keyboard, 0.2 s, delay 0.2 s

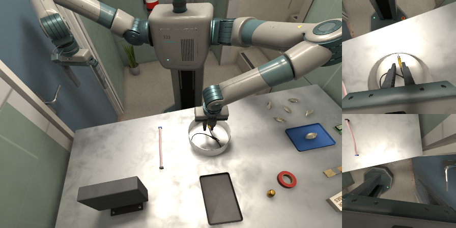R -412 505 593, 0 100 0, -98 0 19, 128. L 103 711 463, 0 98 18, 100 0 -2, 22. Base. Camera 733, -8 78 62, 99 10 0

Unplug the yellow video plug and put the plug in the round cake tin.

L> r12
